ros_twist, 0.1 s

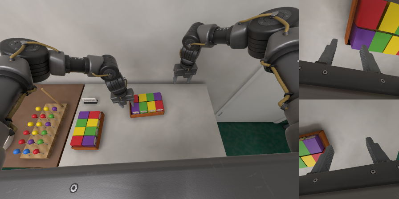R 607 -218 177, 0 0 -100, 6 -100 0, 70. L 498 100 119, 0 -11 -99, 6 -99 11, 50. Base. Head -3 58. Camera 119 -6 775, 53 -3 -85, -6 -100 0

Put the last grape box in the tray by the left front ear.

right_twist: {linear: {x: 0.003, y: -0.012, z: 0.006}, angular: {x: 0.00, y: 0.00, z: 0.00}}
right_gripper: {position: 0.070}
left_twist: {linear: {x: -0.033, y: 0.183, z: 0.109}, angular: {x: 0.28, y: 0.01, z: 0.00}}
left_gripper: {position: 0.050}
cmd_vel: {linear: {x: 0.000, y: 0.000}, angular: {z: 0.00}}
head: {pan: 0.00, tilt: 0.00}
